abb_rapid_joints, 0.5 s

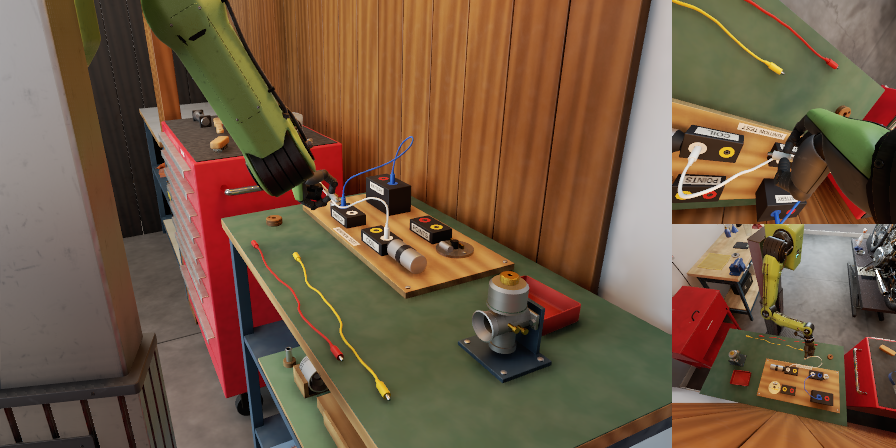R joints -3 27 97 -71 -85, 437 -444 125, 28 -87 -41, 28 48 -83, 0, tips 18 37 106, 19 59 108, 6 45 63, -10 43 56. Torso joints 921. Base. Camera -698 -320 518, 92 -10 -38, -12 -99 -3
MoveAbsJ [-3.2,27.0,96.7,-71.0,-84.8], vmax, fine, tool0;
g_MoveTo 0.3;
Set_thumb [17.9,36.6,105.5];
Set_index [18.8,58.7,107.8];
Set_middle [6.4,45.1,62.8];
Set_ring [-10.0,43.1,55.6];
Set_torso [920.7];
Set_base [0.0,0.0,0.0];

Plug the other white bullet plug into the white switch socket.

MoveAbsJ [-8.2,33.3,99.5,-53.0,-65.8], vmax, fine, tool0;
g_MoveTo 0.0;
Set_thumb [18.0,39.7,103.3];
Set_index [18.5,55.7,105.2];
Set_middle [6.4,44.4,62.4];
Set_ring [-10.0,42.4,56.1];
